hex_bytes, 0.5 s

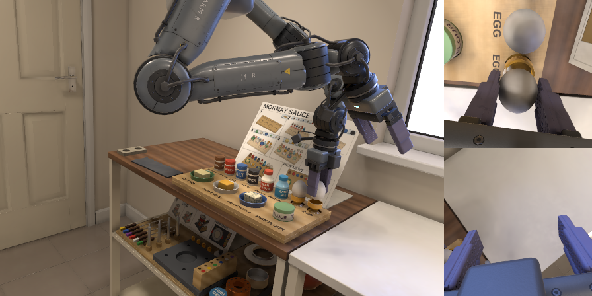R 370 158 717, 61 79 9, 25 -9 -96, 94. L 306 360 912, 0 100 0, 78 0 63, 43. Base. Camera 453, 2 27 96, 100 -9 0

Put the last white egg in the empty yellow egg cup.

8008008008008008000008058098E18008008009BF800800800
